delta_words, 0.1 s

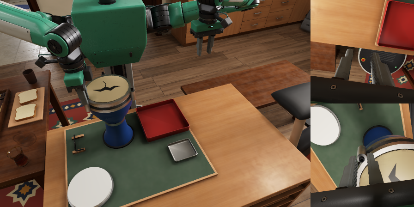R -253 457 530, 0 100 0, -16 0 99, 18. L 176 419 751, 1 100 1, -96 1 -30, 32. Base. Camera 753, -3 68 74, 100 4 0

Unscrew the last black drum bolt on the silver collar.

R up 1 near 1 ccw 2 tipright 1 close 18 L right 0 B500500500
